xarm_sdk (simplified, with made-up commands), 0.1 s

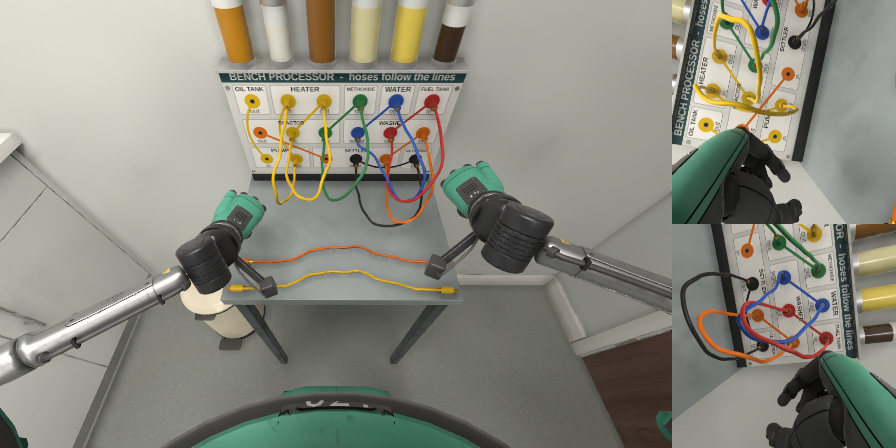R 456 -247 177, 44 -51 -73, 87 46 20, 10, tips 15 29 124, 15 65 125, 7 44 74, -10 40 66, -21 39 60. L 466 198 99, 49 41 -77, -82 51 -25, 10, tips 15 -29 125, 15 -65 125, 6 -44 75, -10 -40 66, -22 -39 60. Base. Head 0 50. Camera 102 0 578, 60 0 -80, 0 -100 0
right.set_servo_cartesian([455.6, -246.8, 176.9, 164.5, 40.3, 107.6])
right.set_gripper_position(87)
right.move_thumb(14.8, 29.4, 124.4)
right.move_index(15.2, 64.7, 125.4)
right.move_middle(6.7, 43.7, 73.7)
right.move_ring(-9.9, 40.0, 65.9)
right.move_little(-21.0, 39.4, 59.6)
left.set_servo_cartesian([466.2, 198.1, 99.1, -161.8, 36.2, -110.8])
left.set_gripper_position(88)
left.move_thumb(14.7, -29.1, 124.7)
left.move_index(15.0, -64.5, 125.2)
left.move_middle(6.0, -43.5, 74.7)
left.move_ring(-10.1, -40.2, 66.1)
left.move_little(-21.7, -38.9, 60.0)
base.move(0.0, 0.0, 0.0)
head.move(0.1, 50.0)

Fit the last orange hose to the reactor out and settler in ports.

right.set_servo_cartesian([438.9, -259.3, 140.2, 167.7, 41.5, 101.7])
right.set_gripper_position(90)
right.move_thumb(14.9, 28.6, 124.2)
right.move_index(14.7, 65.0, 125.2)
right.move_middle(6.6, 43.8, 73.4)
right.move_ring(-9.9, 39.9, 65.8)
right.move_little(-20.7, 39.5, 59.7)
left.set_servo_cartesian([444.7, 199.4, 92.3, -165.2, 38.5, -104.1])
left.set_gripper_position(90)
left.move_thumb(14.9, -28.3, 124.8)
left.move_index(14.9, -64.6, 125.6)
left.move_middle(5.8, -43.4, 75.0)
left.move_ring(-10.2, -40.5, 66.0)
left.move_little(-21.4, -38.9, 60.0)
